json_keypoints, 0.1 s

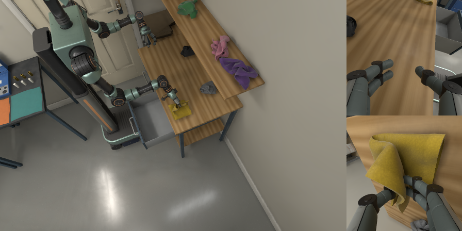R 535 -380 852, 31 -43 -85, 0 89 -45, 1, tips 0 -14 147, 12 5 147, -12 5 146. L 522 222 909, 10 -72 -68, -96 -24 12, 40, tips 0 29 145, 12 -28 146, -12 -28 146. Base. Camera 311 -1073 2148, 10 43 -90, 93 -36 -6
{"right": {"points": [497.9, -328.9, 953.5, 535.1, -389.8, 856.5, 535.0, -370.9, 846.9], "thumb": [0.0, -13.5, 147.1], "index": [11.5, 4.7, 147.3], "middle": [-11.5, 4.7, 146.0]}, "left": {"points": [510.3, 309.3, 991.4, 493.3, 215.1, 913.0, 550.8, 229.7, 905.8], "thumb": [0.0, 29.0, 145.3], "index": [11.5, -27.7, 146.5], "middle": [-11.5, -27.9, 146.4]}, "base": [0.0, 0.0, 0.000]}

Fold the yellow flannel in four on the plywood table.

{"right": {"points": [498.2, -336.9, 953.7, 534.8, -397.8, 856.5, 534.9, -379.9, 847.4], "thumb": [0.0, 14.0, 132.3], "index": [11.5, -15.7, 136.5], "middle": [-11.5, -12.2, 137.3]}, "left": {"points": [509.8, 309.1, 991.8, 492.9, 215.0, 913.4, 550.4, 229.6, 906.2], "thumb": [0.0, 29.0, 145.2], "index": [11.5, -27.8, 146.4], "middle": [-11.5, -28.0, 146.3]}, "base": [-0.6, 7.1, 0.000]}
